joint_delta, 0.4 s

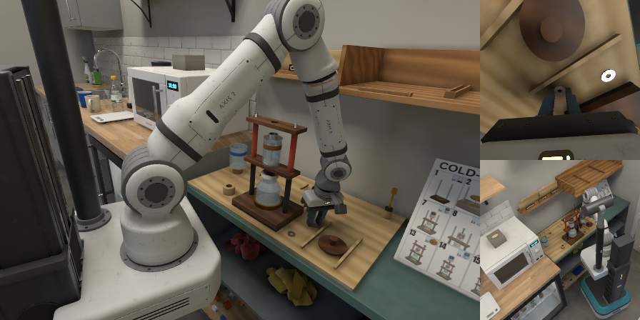R joints 5 39 118 30 25 71, 531 5 26, 5 20 -98, -97 23 0, 21. Torso joints 491. Base. Camera -2 -472 520, 43 81 -40, 89 -46 4

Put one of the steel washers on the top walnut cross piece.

R508459512471528524479 B500500500
